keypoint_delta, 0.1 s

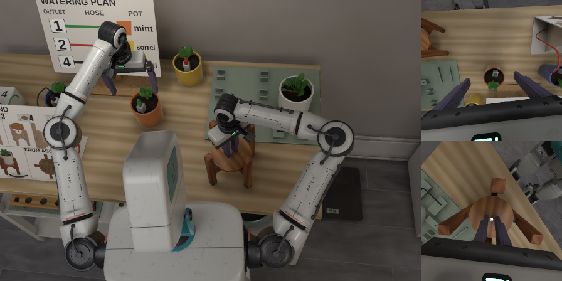R -31 1224 643, 0 100 0, -81 0 -59, 19. L -337 1102 817, 0 100 0, -100 0 1, 128. Base. Camera 1354, -7 87 49, 100 8 0

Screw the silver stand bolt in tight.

R499500500488500512516500488 L500500500 B500500500
